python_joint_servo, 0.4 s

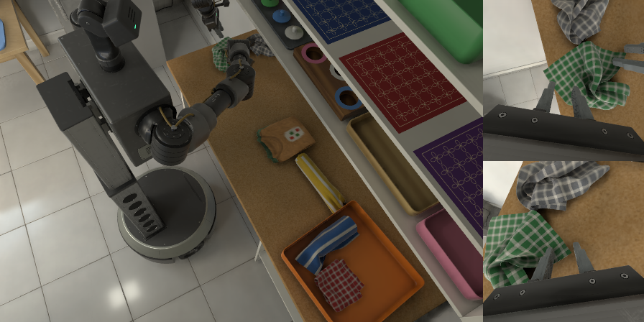R joints 72 -17 -104 44 -42 -23 121, 634 155 864, 47 26 -84, 42 -91 -5, 38. L joints 86 47 -107 89 -48 -7 95, 617 333 925, 33 -18 -93, -56 -83 -4, 33. Torso joints 817. Base. Camera -63 -752 2175, 27 35 -90, 82 -57 2
right.servo_j([1.250, -0.295, -1.822, 0.777, -0.734, -0.396, 2.111])
right.gripper.move(0.038)
left.servo_j([1.499, 0.817, -1.875, 1.550, -0.839, -0.129, 1.665])
left.gripper.move(0.033)
torso.move(0.817)
base.move(0.000, 0.000, 0.000)

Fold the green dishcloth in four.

right.servo_j([1.240, -0.298, -1.827, 0.764, -0.723, -0.395, 2.102])
